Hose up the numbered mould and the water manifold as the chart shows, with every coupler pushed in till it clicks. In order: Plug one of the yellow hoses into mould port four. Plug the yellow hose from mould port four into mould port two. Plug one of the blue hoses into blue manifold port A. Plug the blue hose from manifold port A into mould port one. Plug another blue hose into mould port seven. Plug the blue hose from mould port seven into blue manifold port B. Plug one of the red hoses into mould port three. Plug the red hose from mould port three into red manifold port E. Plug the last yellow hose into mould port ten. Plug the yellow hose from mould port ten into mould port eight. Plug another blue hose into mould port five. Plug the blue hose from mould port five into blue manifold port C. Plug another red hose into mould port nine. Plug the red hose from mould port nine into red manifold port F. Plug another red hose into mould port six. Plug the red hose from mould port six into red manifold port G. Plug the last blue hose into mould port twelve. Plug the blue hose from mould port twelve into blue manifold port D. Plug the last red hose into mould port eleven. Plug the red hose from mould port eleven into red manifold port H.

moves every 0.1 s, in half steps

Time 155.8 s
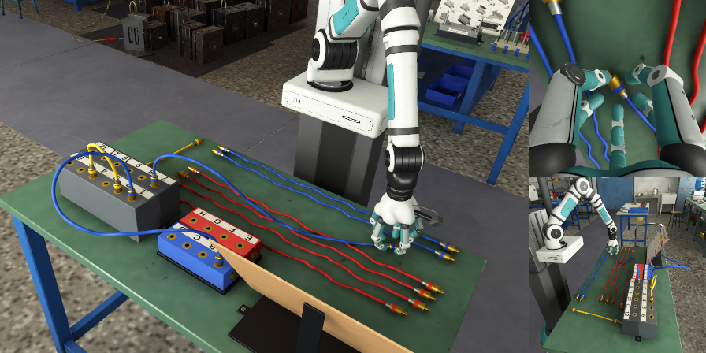C536 R595698460512599499402512513042t500471646i528491647m517524646r483523647l472491647e575552520

R501510501
R501506501
R503506503
R503508503
hold
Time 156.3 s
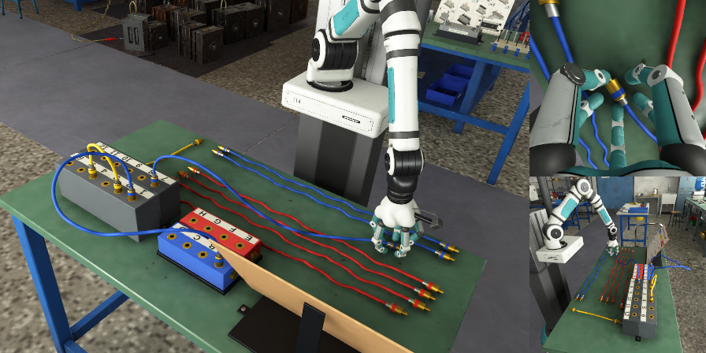C536 R595700459512599499402512513042t500471646i528491647m517524646r483523646l472491647e576553519

hold
Rt500501501
hold
hold
hold
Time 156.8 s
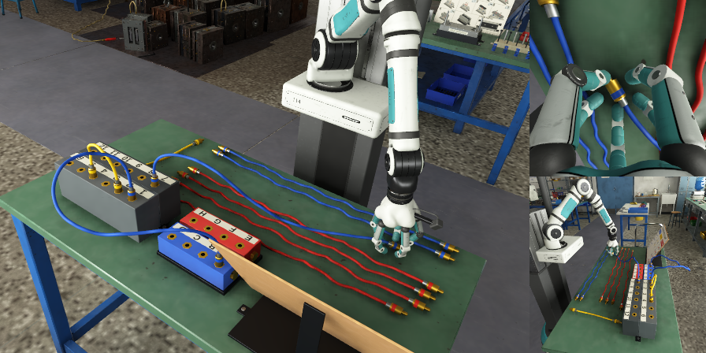C536 R595700459512599499402512513042t500471647i528491647m517524646r483523646l472491647e576553519

hold
hold
Rt500503500i498501500m499499500r501499500l502501500
Rt500506499i495502499m498496500r503496500l505502500
Rt500502499i494502499
